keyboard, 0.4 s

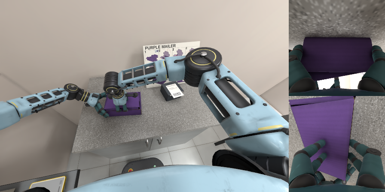R -124 482 311, -1 98 19, 6 19 -98, 52, tips 19 -33 131, 19 34 131, -19 34 131, -19 -34 131. L -225 535 342, 76 65 5, -7 0 100, 112, tips 19 82 121, 19 -79 123, -19 -89 117, -19 95 113. Base. Camera 571, 0 79 61, 100 0 0

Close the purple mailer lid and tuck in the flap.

R> f6 s2 k7 l1 x11 thumb 0 2 -1 index 0 -3 -2 middle 0 -3 -1 ring 0 2 -1
